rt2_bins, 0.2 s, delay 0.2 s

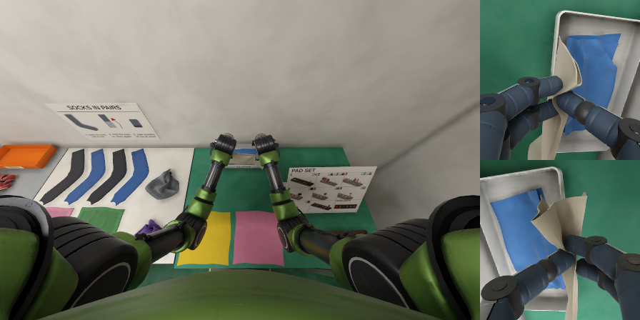R 602 -104 990, 14 0 -99, -99 4 -14, 0, tips 0 3 143, 12 11 147, -12 20 144. L 603 61 991, 14 0 -99, 99 2 14, 0, tips 0 6 141, 12 -6 145, -12 -6 145. Base. Head 0 58. Camera 103 0 1729, 53 0 -85, 0 -100 0

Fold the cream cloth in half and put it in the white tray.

0 149 128 128 128 122 128 255 128 128 128 128 128 128 128 128 128 149 128 128 128 121 127 255 128 128 128 128 128 128 128 128 128 128 128 128 128 128
